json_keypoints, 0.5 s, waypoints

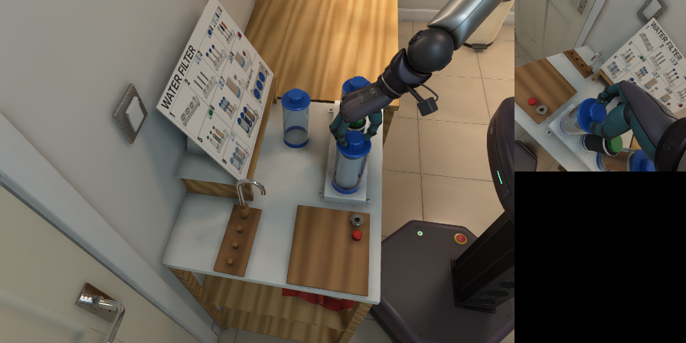R 431 -4 219, 0 0 -100, 96 28 0, 37, tips 16 20 124, 24 72 125, 6 72 125, -10 40 65, -21 40 59. Base. Camera 484 546 868, 19 -54 -82, -98 -20 -9
{"arm": {"points": [430.8, -4.3, 339.2, 403.4, -12.2, 219.3, 457.8, 3.7, 219.2], "thumb": [15.5, 20.4, 124.0], "index": [23.9, 71.9, 125.3], "middle": [6.5, 72.3, 124.8], "ring": [-9.5, 40.3, 65.2], "little": [-21.1, 39.6, 58.7]}, "base": [0.0, 0.0, 0.000]}

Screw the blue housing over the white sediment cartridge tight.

{"arm": {"points": [431.0, -4.4, 338.8, 410.2, -2.4, 218.9, 450.9, -5.8, 218.7], "thumb": [16.4, 38.0, 120.1], "index": [22.6, 61.6, 123.1], "middle": [6.0, 63.3, 122.6], "ring": [-9.5, 40.2, 59.6], "little": [-20.2, 40.7, 54.6]}, "base": [-0.1, -0.2, 0.000]}
